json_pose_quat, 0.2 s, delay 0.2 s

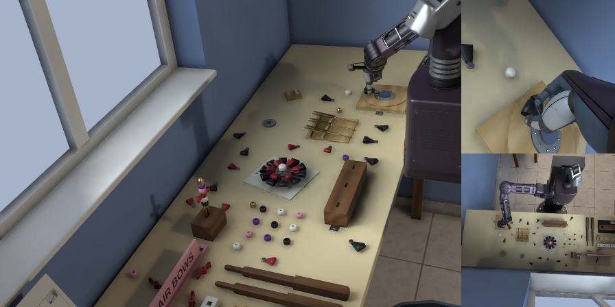R 333 -565 48, 0 0 -100, 31 -95 0, 8, tips 13 24 105, 13 52 106, 6 37 60, -8 34 53, -18 33 48. Base. Camera -41 1184 1021, 39 -73 -55, -91 -39 -13
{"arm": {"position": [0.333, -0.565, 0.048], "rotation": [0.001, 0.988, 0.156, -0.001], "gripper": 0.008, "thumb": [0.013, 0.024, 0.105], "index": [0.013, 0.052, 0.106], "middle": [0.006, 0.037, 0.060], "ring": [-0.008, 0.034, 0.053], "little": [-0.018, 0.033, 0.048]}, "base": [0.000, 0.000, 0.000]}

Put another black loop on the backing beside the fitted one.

{"arm": {"position": [0.332, -0.568, 0.036], "rotation": [0.000, 0.989, 0.150, -0.001], "gripper": 0.000, "thumb": [0.013, 0.027, 0.105], "index": [0.013, 0.049, 0.106], "middle": [0.006, 0.036, 0.060], "little": [-0.018, 0.033, 0.047]}}
